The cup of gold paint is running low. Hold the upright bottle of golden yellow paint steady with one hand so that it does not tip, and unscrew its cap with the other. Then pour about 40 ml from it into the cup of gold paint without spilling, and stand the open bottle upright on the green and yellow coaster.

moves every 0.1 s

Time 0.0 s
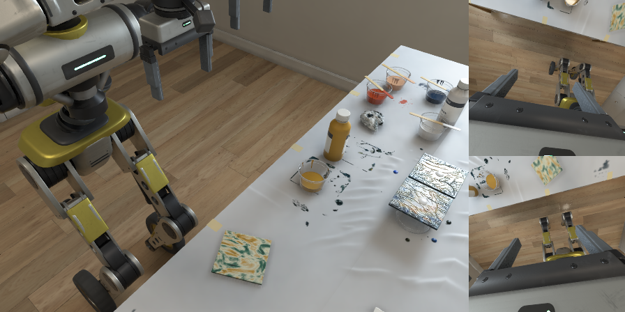C544 R476594392500600500436500423110e420551348 L509593457500600500436500423110e485558522

hold
R500500500500504500500 L502503500
R500500500500510500500 L505508499
R500500500500520500500 L511517498498500498500
R500500500500532500500 L517527496495500494500
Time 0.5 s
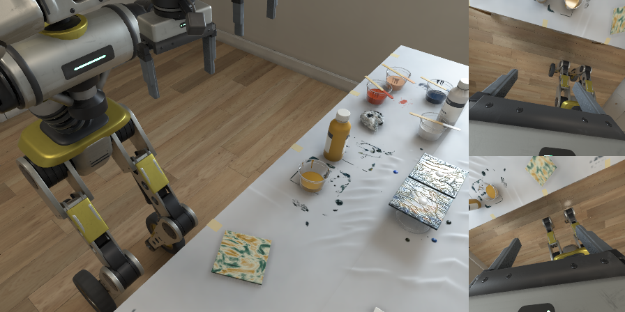C544 R476594392500600500421500439110e419550348 L512598457502600498436500423110e486560523

R500500501500540500500e493489507 L522532496492500491500
R500500500500543500500 L523531495490500488500
R500500500500540500500 L520527495489500488500
R500500500500533500500 L516521495491501489500e508545510
R500500500500527500500e494491508 L513517494493501491500e496521509
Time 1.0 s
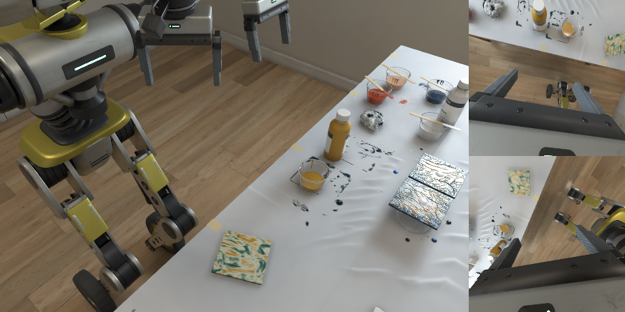C544 R476594392500600500400500505110e416545352 L523612454522596481435500424110e492583530

R500499499500528500500 L513516495492500491500e481498513
R500499500500535500500 L517520496490500488500
R500500501500542500500 L520525496489500486500
R500501500500544500500 L521527496488500486500
R500500500500544500500e492489514 L521526495487500486500
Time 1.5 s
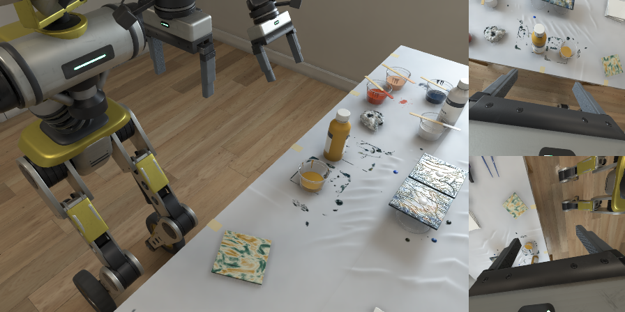C544 R476594392500600500427500569110e413539357 L532625451542583463435500424110e480579536

R500500500500545500500 L521526495487500485500
R500499500500545500500 L521525496488500485500
R500500500500544500500 L520525496488500486500
R500500500500543500500e493490518 L520525497488501486500e502521504
R500500500500541500500e495494511 L518523497488501487500
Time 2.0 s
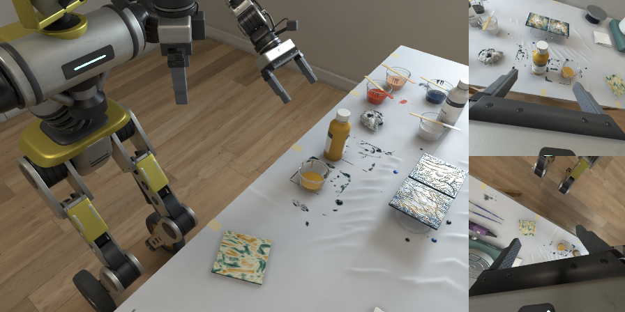C544 R476594392500600500501500600110e409534365 L543638448560559446433500425110e477583538

R500500500500539500500 L517522497489500488500
R500500499500536500500e500500501 L516522496491500489500
R500500500499535500500e501501498 L515522497492500490500
R500500500500535500500e501501497 L515522498493500491500
R500500500500537500500e500500499 L514523497495500494500
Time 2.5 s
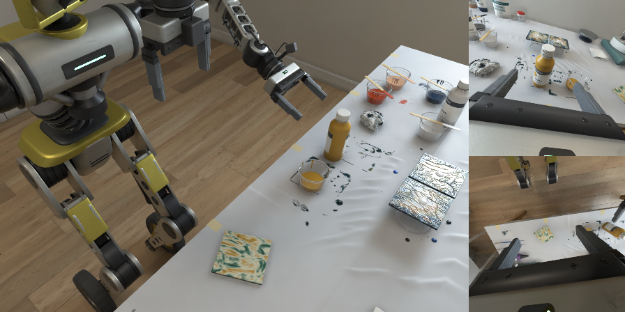C544 R476594392500600500563500577110e408534366 L552649447569537438433500426110e480600539

R500500500500537500500e500500501 L513521498497500496500e512515493
R500500500500528500500 L509515499e511504494
R500500500500517500500e500500500 L505509500e507500496
R500500500500508500500 L502504500500500500500e504499498
L501502500e502499499
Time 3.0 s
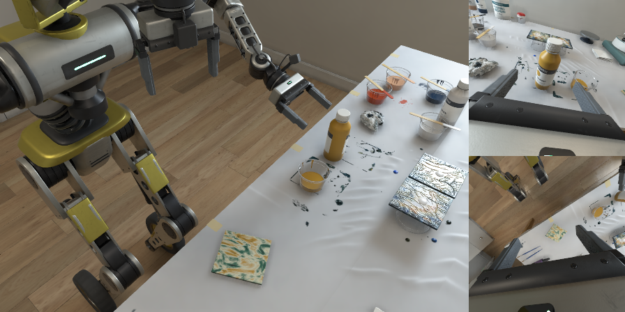C544 R476594392500600500587500549110e408534366 L555655446570534437433500426110e484604536

Le501498500
hold
hold
L504502496
L510504491e518495490
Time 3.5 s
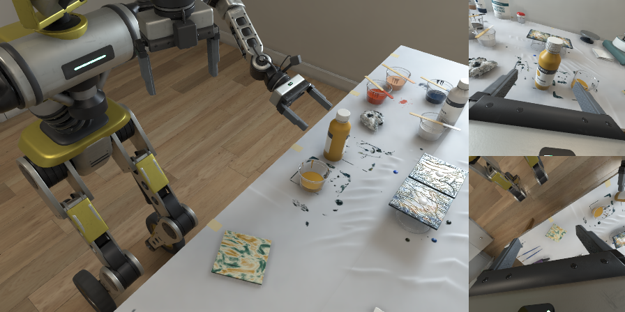C544 R476594392500600500587500549110e408534366 L556656445570534437433500426110e486603536

L518508484e530493481
L523512479e536494474
L524512478e533497472
L522510480e526500475
L517508485e518502480
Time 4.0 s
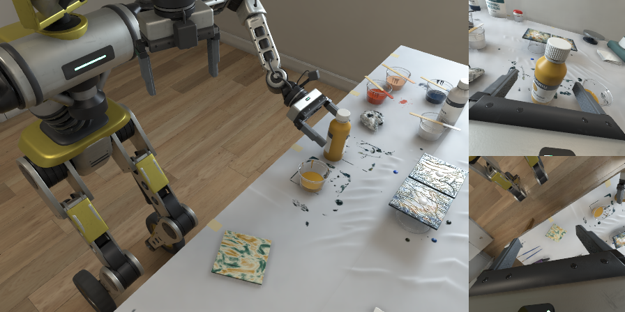C544 R476594392500600500587500549110e408534366 L568661434570534437433500426110e502601523

L512506489500500500465e511503486
L507504494
L504502497
L502500499
hold
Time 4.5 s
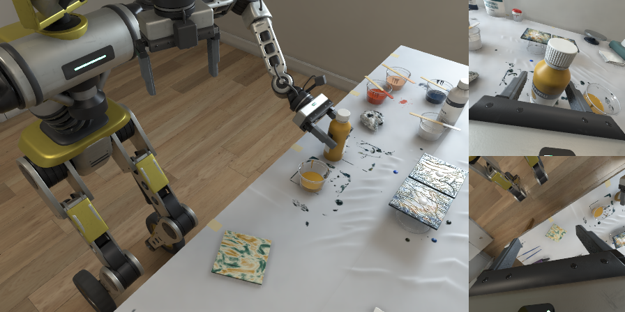C544 R476594392500600500587500549110e408534366 L571663432570534437433500426075e506602519

L500500500500500500460
L500500500500500500460
L500501500500500500460
L500501500500500500490
L500501500500500500490
L500501500500500500490
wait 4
R504503499 L500495500
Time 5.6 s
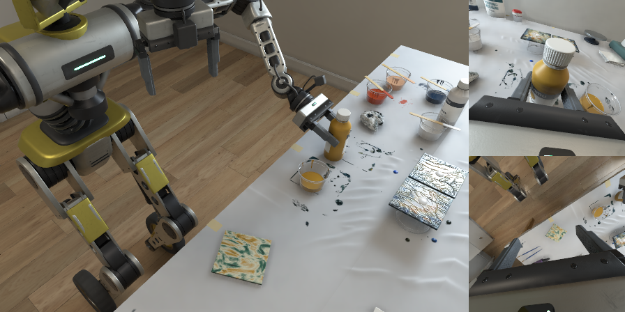C544 R476594392500600500587500549110e408534366 L571663432570534437433500426053e506602519

R509506498500501500500 L500488500
R516511497500505500500 L500474499
R521515496500510500500 L497463497500501500500
R523516496500513500500 L488457490500504500500
R521514496500515500500 L479458482499508499500
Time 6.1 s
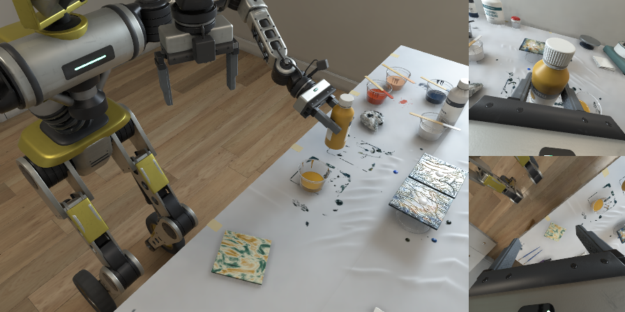C544 R485600390500600500593500538110e416537368 L569649430568535436431500427053e501600524

R519513495500516500500e517510503 L468470473499511499500
R518513496500517499460e517513498 L461484467500514500500
R518515496500517499460e517515496 L457494464500515500500
R518515496500516500460e517516496 L456498463500516500500
R517515496500516500500e517516496 L455500464500516500500
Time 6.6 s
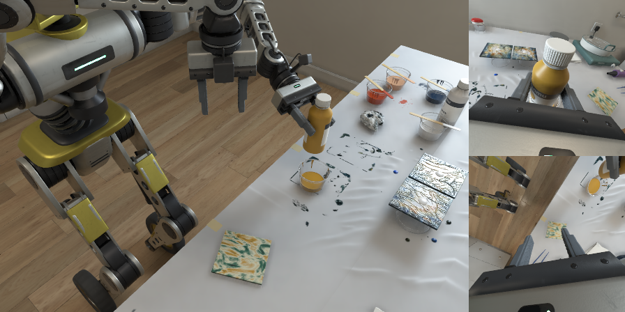C544 R494607388500600500600500508055e426545368 L548640413550534421416500446053e502600523

R516516496500516500500e516517496 L455500464500516500500
R515517497499516500500e515517497 L455500464500516500500
R515518497499516500500e514518497 L455501464500515500500
R514519498500516499500e513517496 L455501465500515500500
R512520498500516499500e511517496 L455502466500515500500
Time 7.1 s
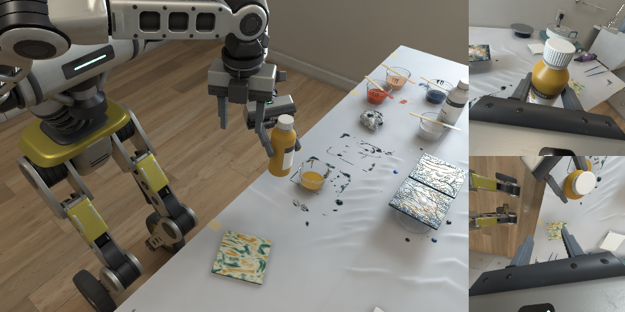C544 R503617386500600500598500478055e434554366 L524640394526534410404500473053e511599512

R510520498500517500500e510517496 L458511468500515500500
R508522498500516500500e509517496 L463522472500513500500
R506523498500515500500e507513497 L475531481500509500500
R504523499500514500500 L486535490500505500500
R503522500500510500500 L495532497
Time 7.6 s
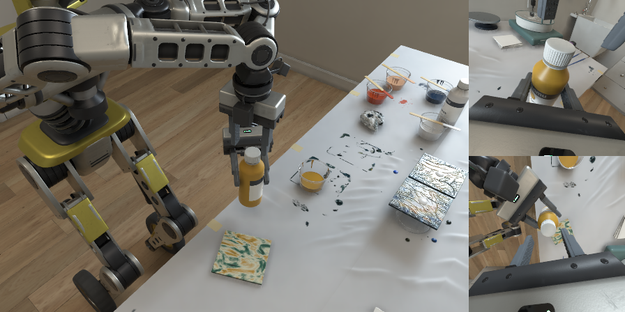C544 R507628385500600500587500451055e439562365 L508653381507534406400500492053e517608499

R501522500500507500500e504510496 L499526500
R500516500e503509494 L500518501
R500510500e501507494 L500513500
R500504500e500504497 L500508500
R500502500500500500500 L500504500
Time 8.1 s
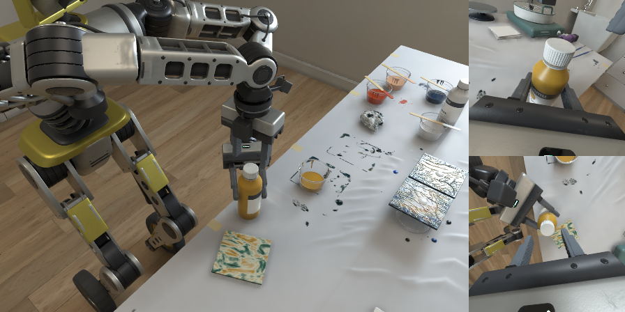C544 R507636385500600500584500445055e440566363 L507662381507534406400500492053e516615498

hold
hold
hold
R500503500
R500507500
R500513500
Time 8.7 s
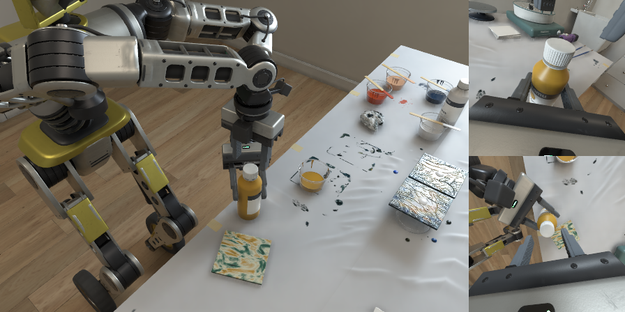C544 R507638385500600500584500445055e440567363 L507662381507534406400500492053e516616498

R500518500
R500518500
R500515500
R501510500
R500506500
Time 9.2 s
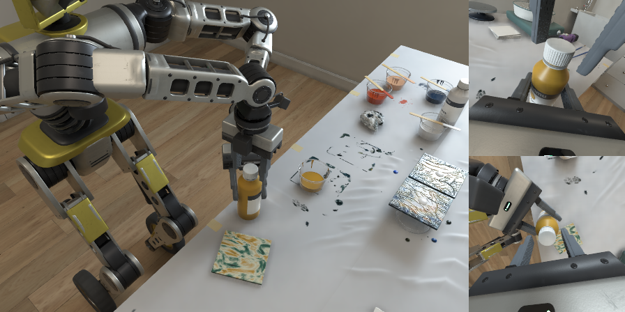C544 R507646385500600500584500445055e442571362 L507662381507534406400500492053e516616498

hold
hold
hold
R501500500500500500460
R501500500500500500460
R500500500500500500460
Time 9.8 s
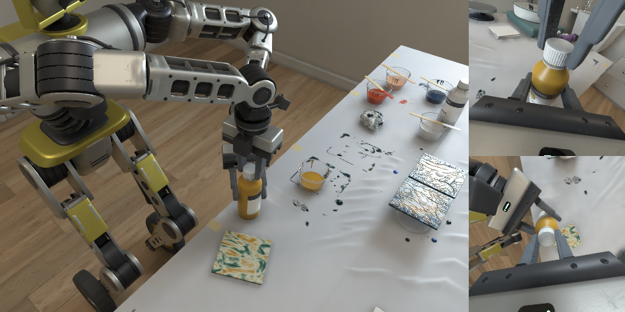C544 R507646385500600500584500445031e442571362 L507662381507534406400500492053e516616498

hold
hold
hold
R500500500500496500500
R500500500500490500500
R499500500500480500500
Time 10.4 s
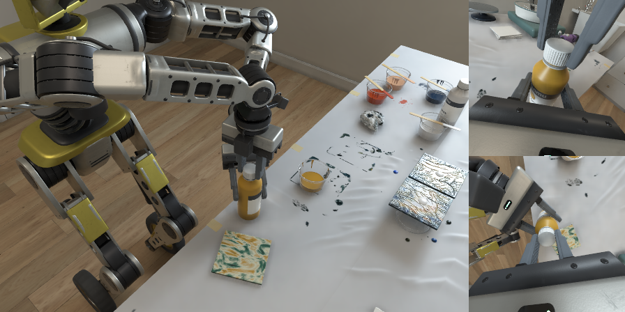C544 R507646385500600500588500453031e442571362 L507662381509534406400500491053e516616498

R499500500500471500500
R500500500500460500500
R500500500500453500500
R500500500500449500500
R500500500500448500500
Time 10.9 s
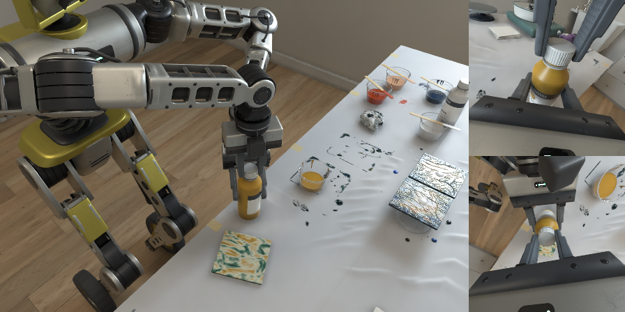C544 R507646385500600500595500530031e442574359 L507662381507534406400501492053e516616498

R500500500500447500500
R499500500500447500500
R499500500500448500500
R499500500499448500500
R500500500499448500500
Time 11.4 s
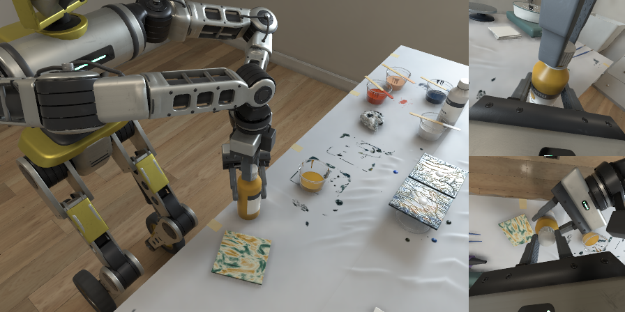C544 R507646385500600500529500596031e442578356 L507662381507534406400501492053e516616498

R500500500500447500500
R500500499500447500500
R499500499500447500500
R500499500499448500500e500502499
R500499500500448500500
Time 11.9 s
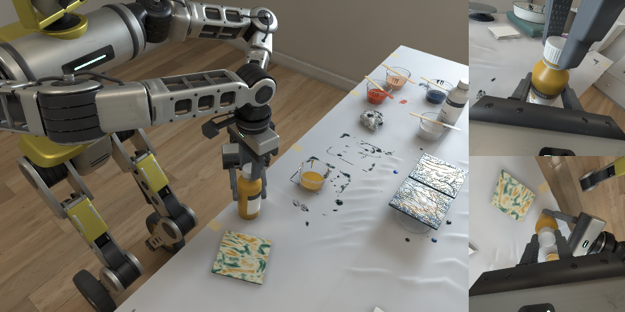C544 R507645385500600500437500578031e443582355 L507662381507534406400501492053e516615498

R500499500500447500500
R499499499500447500500
R499499499500448500500
R500499499500448500500
R500498499500447500500
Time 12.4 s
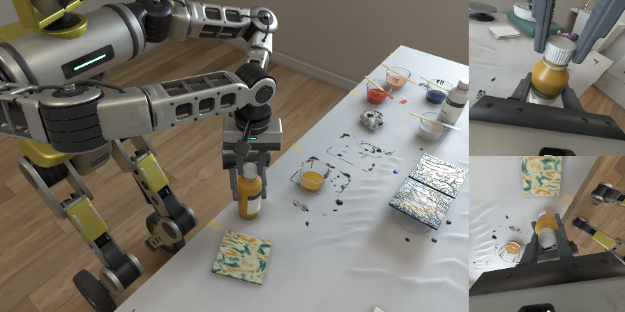C544 R507645385500600500400500492031e443584354 L507662381507535406400501492053e516615498

R500498499500447500500
R500498500500448500500
R500498500500448500500
R500498500500447500500
R499498500500449500500
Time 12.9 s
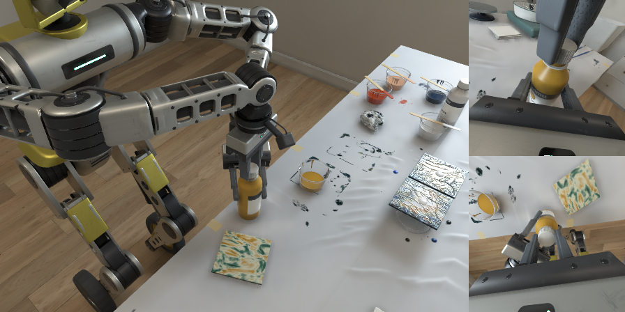C544 R507645385500600500450500413031e443587353 L507662381507534406400500492053e516615498

R499498500500459500500
R500499500500470500500
R500498500500483500500
R500496500
hold
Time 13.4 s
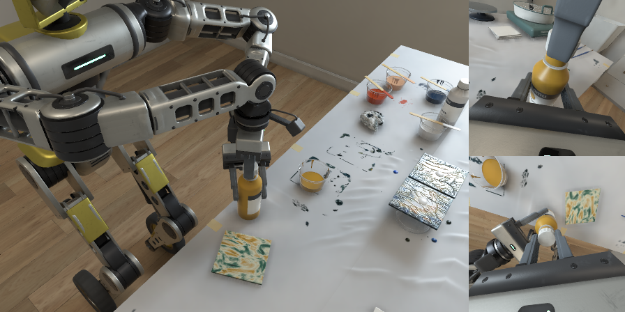C544 R507643385500600500486500401031e443587353 L507662381507534406400500492053e516615498

hold
hold
R500497500
R500492500
R498482497
R493475492e492482493
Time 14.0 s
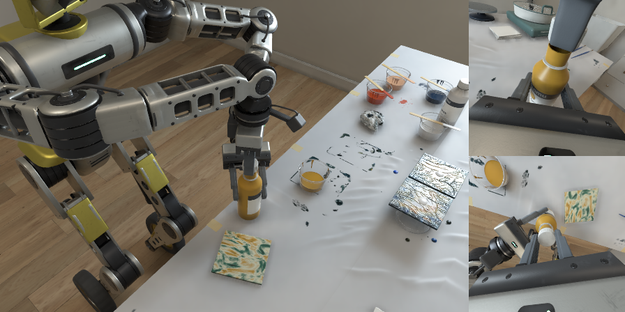C544 R507640385500600500485500401031e442585353 L507662381507534406400500492053e516615498

R481479480e482483477
R469488467
R463495460
R462498460
R462500460
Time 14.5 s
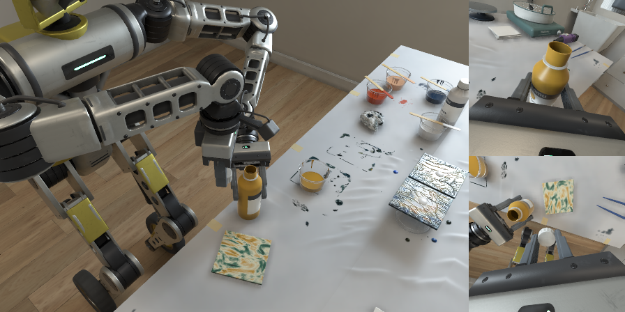C544 R491633369501600500485500401031e428580335 L507662381507534406400500492053e516616498

R462502460
R464509462
R469520467
R481536479
R492548492e494519493
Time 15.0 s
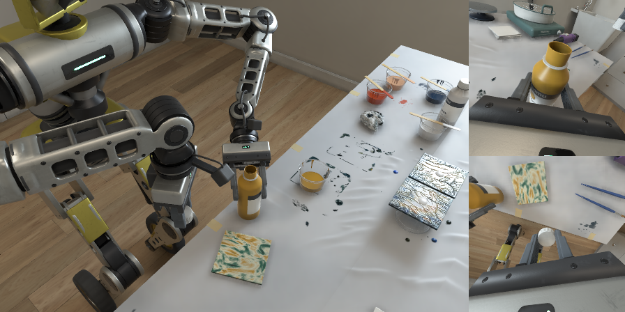C544 R475642351500600500485500401031e409585320 L507662381507534406400500492053e516615498

R498554499
R500554500
R501551500
R501545500
R500536500
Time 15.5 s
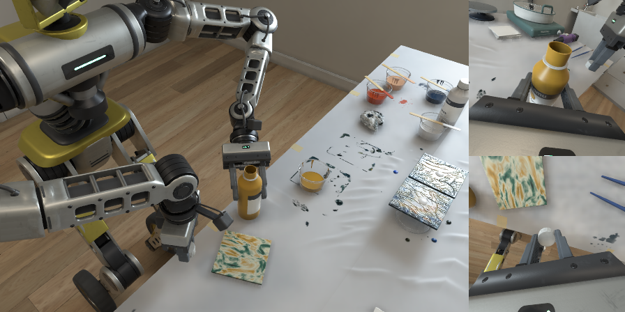C544 R475669351500600500485500401031e412598320 L507662381507534406400500492053e516615498

R499527500
R500519500
R500514500
R500509500
R500504500
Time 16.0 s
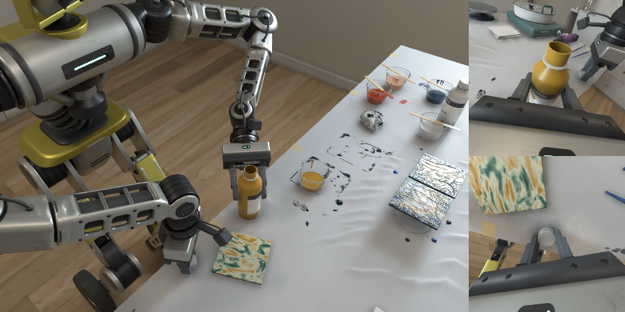C544 R474679351500600500485500401031e412603321 L507662381507534406400500492053e516615498

hold
R500501500
hold
hold
R500500500500500500524
hold
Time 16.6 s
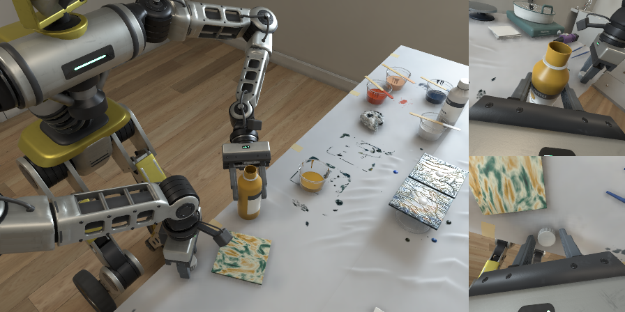C544 R474680351500600500485500401055e412603321 L507662381507534406400500492053e516615498

hold
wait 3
R500495500 L500495500
R500489500 L501489501500499501500
R499478499 L505481504502496503500
R497468498 L509480507504492505500e504474502
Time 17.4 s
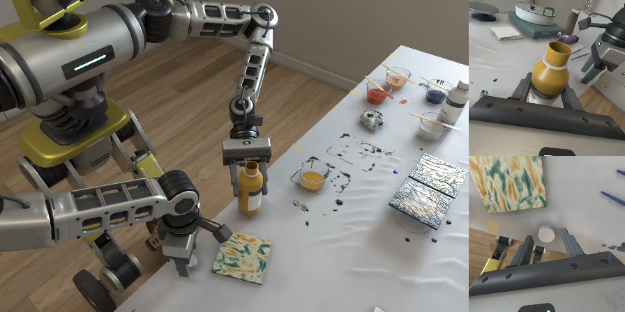C544 R474675351500600500485500401055e412601320 L508658382509536407401498490053e516611499

R491461496e487477494 L513486511505488507500e502476503
R484459493 L515494514506486509500e500482505
R478463491 L516498515506486510500e499485505
R475470490 L517500515506485511500
R477477490 L516501515505485511500
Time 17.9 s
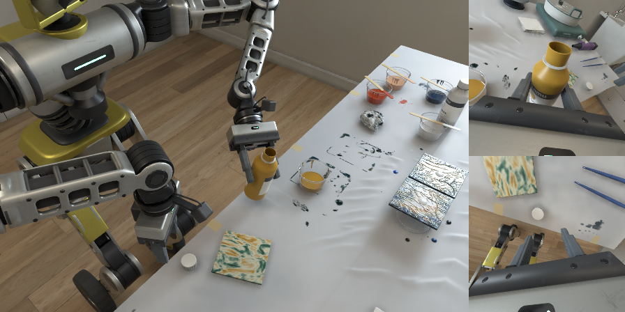C544 R465655347500600500485500401055e401590316 L516655389524548416408484465053e517601501

R481484492 L515502515504485511500
R487490495 L516502515503485511500
R493494497 L515501515503486512500
R497497498 L514503514503487513500
L513505513502488514500
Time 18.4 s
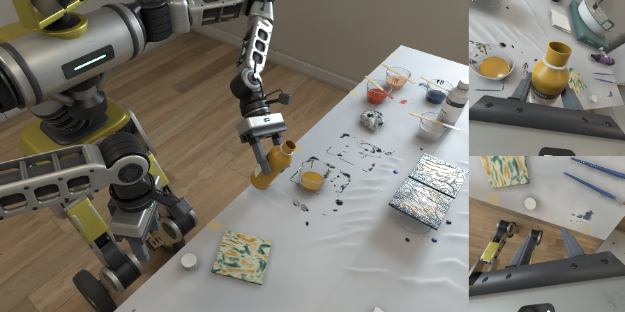C544 R459650344500600500485500401055e394588314 L524656397533560427426469441053e515599505

L511507512502490516500
L510507512502491517500
L508508510501493516500
L506509508500495515500
L505508506500497513500
